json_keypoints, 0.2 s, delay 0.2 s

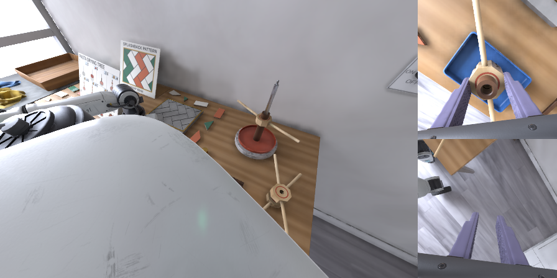R 470 -234 363, 0 0 -100, 93 -37 0, 32. L 152 524 54, 0 0 -100, 93 -36 0, 57. Base. Head 53 49. Camera 117 62 557, 40 53 -75, 80 -61 0
{"right": {"points": [469.6, -234.4, 483.3, 445.6, -224.7, 363.3, 493.5, -244.0, 363.3]}, "left": {"points": [151.6, 524.1, 173.6, 187.4, 509.6, 53.7, 115.9, 537.6, 53.6]}, "base": [0.0, 0.0, 0.000], "head": [0.920, 0.849]}

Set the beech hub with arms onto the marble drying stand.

{"left": {"points": [156.8, 521.0, 225.5, 187.0, 506.0, 105.6, 127.4, 536.1, 105.5]}, "base": [-0.1, 0.0, 0.000]}
